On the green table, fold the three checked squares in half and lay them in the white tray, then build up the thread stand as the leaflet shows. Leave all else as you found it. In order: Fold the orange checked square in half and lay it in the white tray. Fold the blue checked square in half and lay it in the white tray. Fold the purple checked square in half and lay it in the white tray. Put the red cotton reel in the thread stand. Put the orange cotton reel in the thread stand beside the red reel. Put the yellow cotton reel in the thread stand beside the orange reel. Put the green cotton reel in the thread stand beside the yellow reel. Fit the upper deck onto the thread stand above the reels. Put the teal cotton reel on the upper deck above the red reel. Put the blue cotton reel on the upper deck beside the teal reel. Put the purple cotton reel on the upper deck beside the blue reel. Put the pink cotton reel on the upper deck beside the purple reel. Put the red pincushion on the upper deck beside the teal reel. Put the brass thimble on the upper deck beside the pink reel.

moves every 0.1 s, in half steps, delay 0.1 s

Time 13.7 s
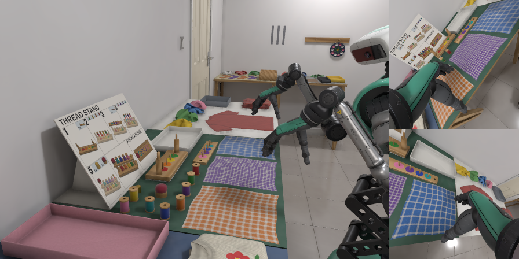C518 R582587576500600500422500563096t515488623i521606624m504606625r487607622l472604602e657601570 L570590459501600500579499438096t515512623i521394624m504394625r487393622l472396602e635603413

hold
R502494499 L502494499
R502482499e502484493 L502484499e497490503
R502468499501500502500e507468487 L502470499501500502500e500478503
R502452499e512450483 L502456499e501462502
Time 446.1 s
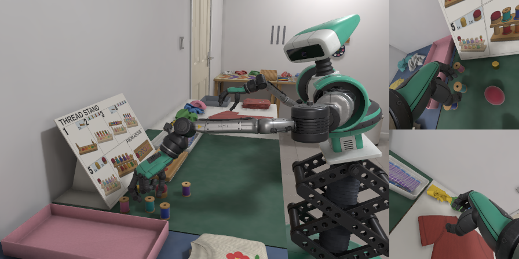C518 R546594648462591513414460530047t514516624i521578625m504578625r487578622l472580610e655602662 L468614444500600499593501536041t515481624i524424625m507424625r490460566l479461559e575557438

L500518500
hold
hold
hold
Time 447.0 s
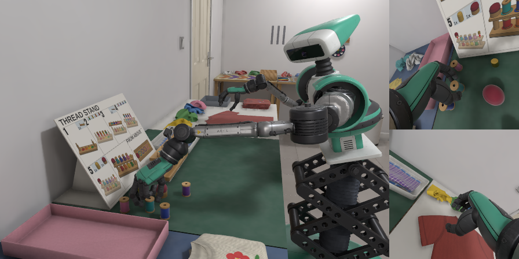C518 R546594648462591513414460530047t514516624i521578625m504578625r487578622l472580610e655602662 L468618444500600499593501536033t515478624i524430625m506429625r490460567l478461560e575558439

Lt500497500i500505500m500504500
Lt500496500i500505500m500504500
Lt500496500i500505500m500504500
Lt500496500i500505500m500504500
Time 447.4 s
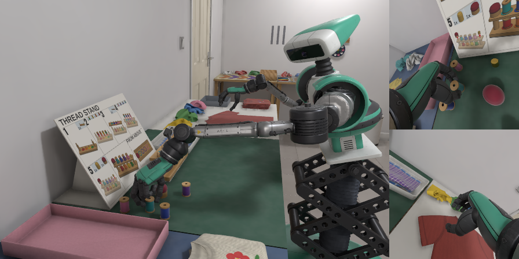C518 R546594648462591513414460530047t514516624i521578625m504578625r487578622l472580610e655602662 L468618444500600499593501536024t515474624i524436626m506434625r490460567l478461560e575558439

Lt500501500i500500499m500504500
Li500500499m500502500
Lt501489498i499506499m500503499r500500498l501500499
Lt502479494i498511497m499506497r500500497l501500497
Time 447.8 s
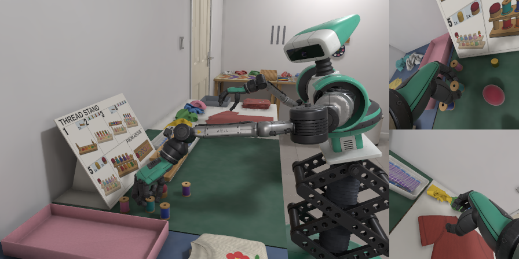C518 R546594648462591513414460530047t514516624i521578625m504578625r487578622l472580610e655602662 L468618444500600499593501536023t515475624i524437625m506437625r490460567l478461560e575558439

Lt501483496i499509498m499505498
Lt502483495i498510497m500506497r500500497l501500497
Lt502483495i498511497m500507497r500500497l501500497
Lt502483495r500500497
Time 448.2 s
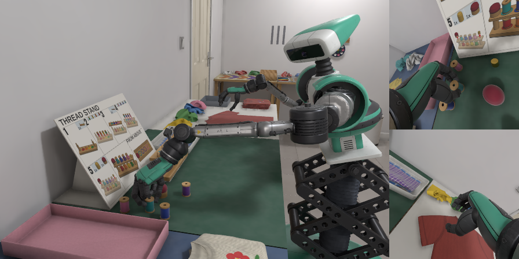C518 R546594648462591513414460530047t514516624i521578625m504578625r487578622l472580610e655602662 L468618444500600499593501536019t515471624i524439626m506437625r490460563l479461557e575558439

Lt502482495i498511496r500500497l500500498
Lm500508497r500500497l500500498
Lt502481494i498511496l500500498
Lr500499498l500499498
L500498500t502480494i498511496
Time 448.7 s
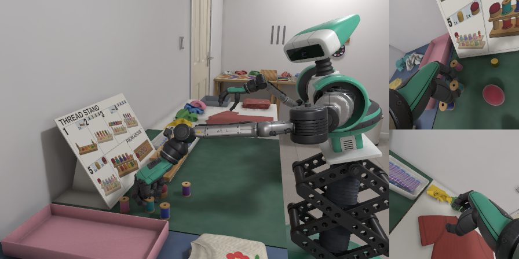C518 R546594648462591513414460530047t514516624i521578625m504578625r487578622l472580610e655602662 L468618444500600499593501536018t515471624i524439626m506437625r491460558l479460553e575558439

L500492500t502479493m500509496r500499498l500499499
L500482500i498512495r499499499l500499499
L501472502r499499499
L501464502t502478493r499499499l500499499
L503456503
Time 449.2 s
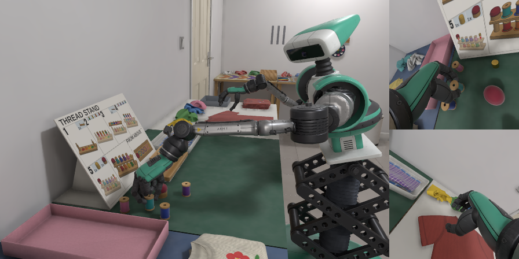C518 R546594648462591513414460530047t514516624i521578625m504578625r487578622l472580610e655602662 L468615444500600499593501536018t515471624i525440625m506437625r490459557l478459552e575558438

L505450506t502477492i497512496m500510496r500498499e503482497
L511444517
L514440527500502500500t503476492i497513496
L518450532500508500500i497513495
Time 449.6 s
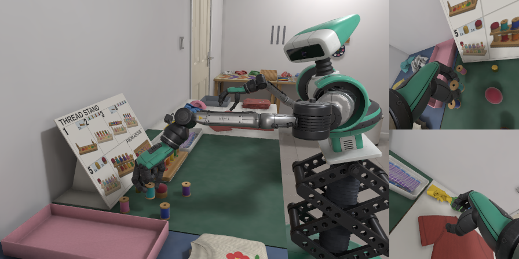C518 R546594648462591513414460530047t514516624i521578625m504578625r487578622l472580610e655602662 L469606446499600499593501536018t515471624i525439625m506437625r490457556l478458551e576555438

L515462531500516500500
L516474529500522500500
L514478530500524500500
L514480530500526500500
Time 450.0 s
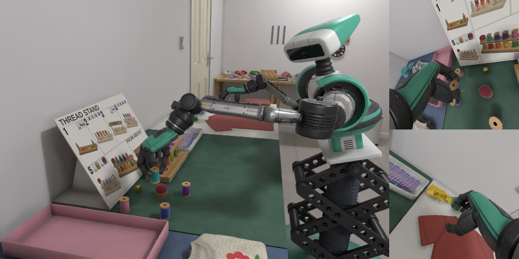C518 R546594648462591513414460530047t514516624i521578625m504578625r487578622l472580610e655602662 L472598452499600499596501527018t515471624i525440625m506437625r490457556l478458551e579554436

L514482530500526500500
L514486530500526500500
L514486530502526499500
L513488528502526499500
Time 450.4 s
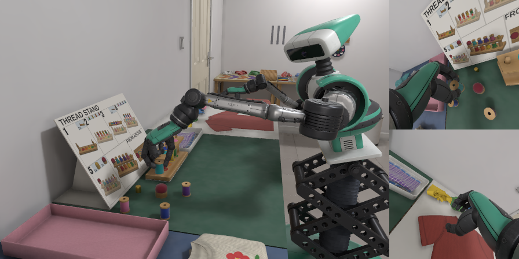C518 R546594648462591513414460530047t514516624i521578625m504578625r487578622l472580610e655602662 L475594458499600499599501510018t515471624i525440625m506437625r490457556l478458551e581554434

L511488530500526500500
L512490531500526500500
L512490534500526500500
L513490535501526502500
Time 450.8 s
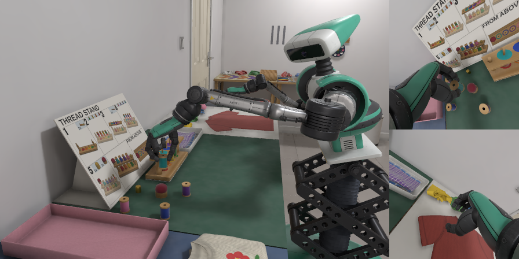C518 R546594648462591513414460530047t514516624i521578625m504578625r487578622l472580610e655602662 L477592464499600499600501492018t515471624i525440625m506437625r490457556l478458551e581554434

L513490538501526502500t503477492i496514495
L512490540500526500500
L511488542500524500500
L512486552500516500500
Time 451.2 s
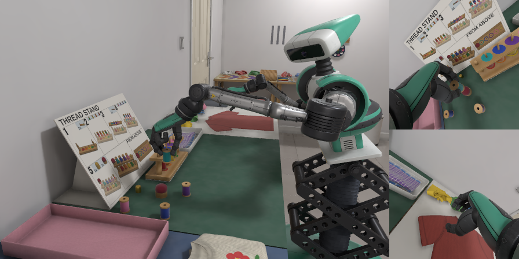C518 R546594648462591513414460530047t514516624i521578625m504578625r487578622l472580610e655602662 L479590471498600500597502474018t515471624i524439625m506437625r490457556l478458551e582554434

L511486561e486488509
L508486573e479482515
L503486580e475486520
L496490578e465490526
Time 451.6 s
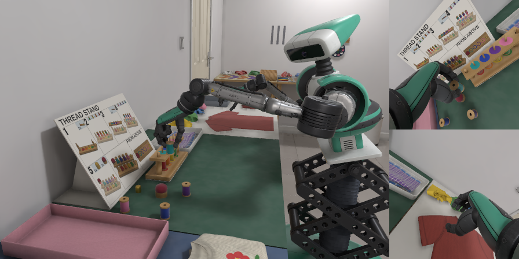C518 R546594648462591513414460530047t514516624i521578625m504578625r487578622l472580610e655602662 L481587483498600500594502467018t515471624i523439625m506437625r490457556l478458551e579552436

L487492570502500499500e463490530
L480498555e466490531
L473498543
L474506531
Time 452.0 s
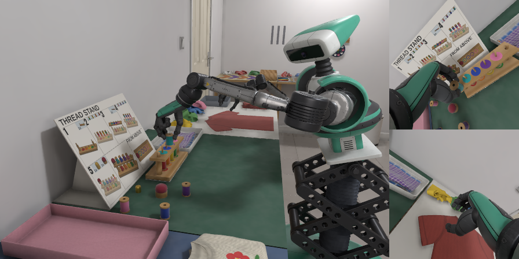C518 R546594648462592513414460530047t514516624i521578625m504578625r487578622l472580610e655602662 L479586498499600500594501467018t515471624i523439625m506437625r490457556l478458551e572550441

L476514525
L478510520
L483508514
L491504508
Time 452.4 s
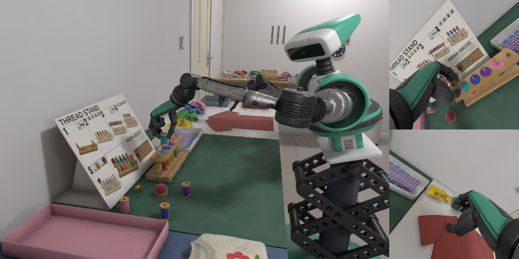C518 R546594648462592513414460530047t514516624i521578625m504578625r487578622l472580610e655602662 L474588503499600500594501467018t515471624i523439625m506437625r490457556l478458551e567549447

hold
hold
hold
hold
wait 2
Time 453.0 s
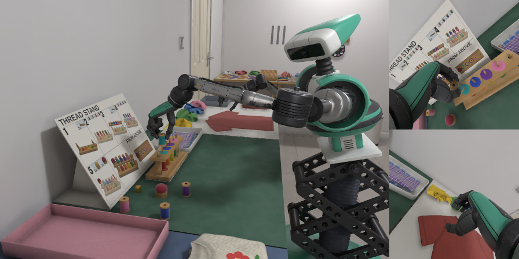C518 R546594648462591513414460530047t514516624i521578625m504578625r487578622l472580610e655602662 L473589504499600500594501467018t515471624i523439625m506437625r490457556l478458551e566549448

L500500500
hold
L500502500
L501502502
L501504502
L500504500
L502504499
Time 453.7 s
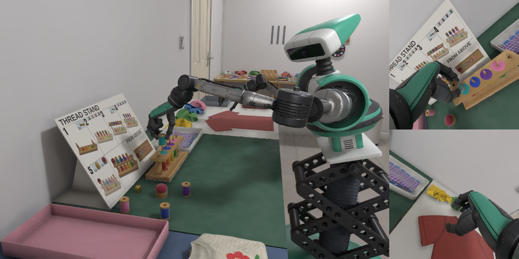C518 R546594648462591513414460530047t514516624i521578625m504578625r487578622l472580610e655602662 L473589504499600500594501467018t515471624i523439625m506437625r490457556l478458551e566550448

L502504499
L500508500
L500510500
L500510500t502477493i497516494
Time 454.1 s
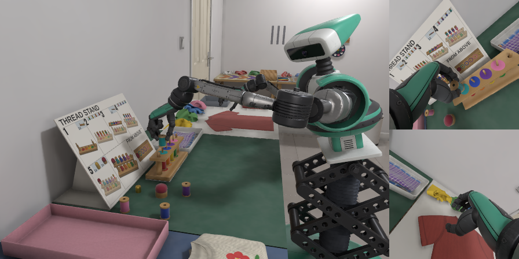C518 R546594648462591513414460530047t514516624i521578625m504578625r487578622l472580610e655602662 L473590504499600500594501467018t515471624i523439625m506437625r490457556l478458551e566550447

L502508499
L500508500
L500508500
L500510500
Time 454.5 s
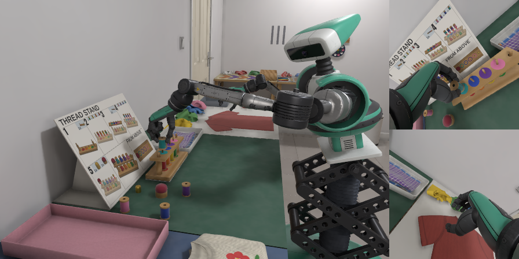C518 R546594648462591513414460530047t514516624i521578625m504578625r487578622l472580610e655602662 L473592504499600500594501467018t514471624i523439625m505437625r490457556l478458551e566551447

L502510499
L502510499
L500508500
L500508500
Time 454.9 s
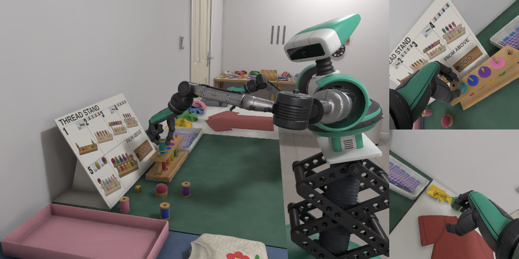C518 R546594648462591513414460530047t514516624i521578625m504578625r487578622l472580610e655602662 L473594504499600500594501467018t514471624i523440625m505437625r490457556l478458551e566551447

hold
L500504500
L500504500
hold
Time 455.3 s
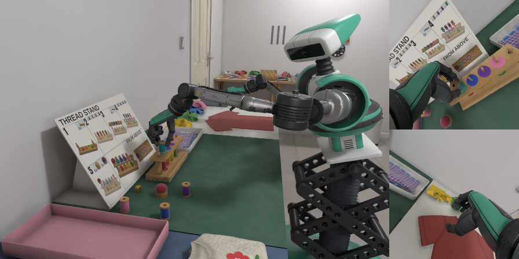C518 R546594648462591513414460530047t514516624i521578625m504578625r487578622l472580610e655602662 L473596504499600500594501467018t514471624i523440625m505437625r490457556l478458551e566552447

L502504499
hold
hold
hold
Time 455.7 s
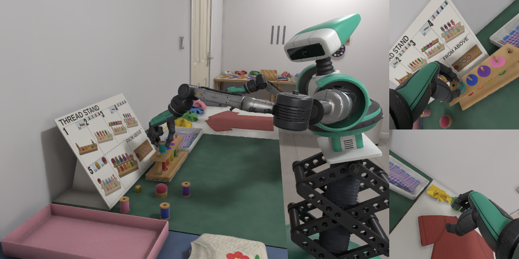C518 R546594648462591513414460530047t514516624i521578625m504578625r487578622l472580610e655602662 L473596504498600500594502467018t514471624i523440625m505437625r490457556l478458551e566552447

Lt501488496i499508497m500505498
Lt501500500i500501500m500501500
Lt500501500i500499500m500499500
Lt500501500i499498500m500498500
Lt500502500i499498500m500498500
Lt500502500i500498500m500497500
